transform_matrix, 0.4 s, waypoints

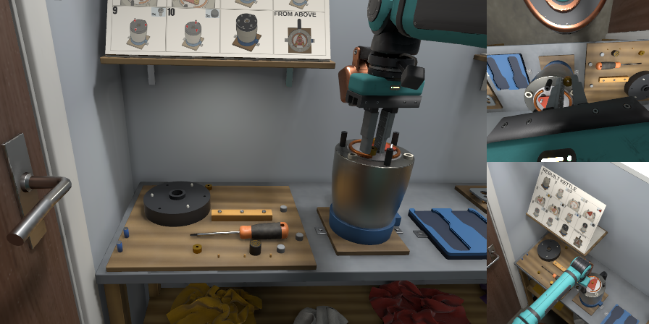R 385 101 236, -2 2 -100, -47 88 3, 16. Base. Camera -226 185 451, 89 22 -41, 25 -97 3
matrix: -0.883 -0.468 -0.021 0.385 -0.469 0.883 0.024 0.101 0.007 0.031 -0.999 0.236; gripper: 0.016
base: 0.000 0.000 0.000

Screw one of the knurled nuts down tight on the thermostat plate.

matrix: -0.827 -0.552 -0.110 0.467 -0.549 0.834 -0.057 0.094 0.123 0.013 -0.992 0.256; gripper: 0.008
